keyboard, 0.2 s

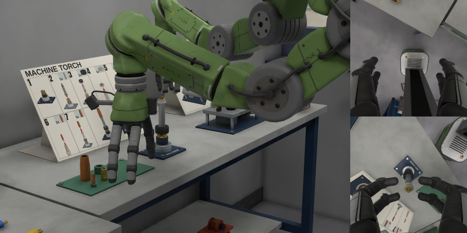R -25 374 1740, 0 100 0, 22 0 -97, 37, tips 18 -26 131, 18 26 131, -18 26 130, -18 -26 131. L -86 376 1089, 0 100 0, 21 0 98, 126, tips 18 74 147, 18 -74 147, -18 -74 147, -18 74 147. Base. Camera 1363, 0 25 97, 100 1 0

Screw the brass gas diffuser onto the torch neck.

R> a2 r5 s3 x5 thumb 0 4 0 index 0 -4 0 middle 0 -4 -1 ring 0 4 0
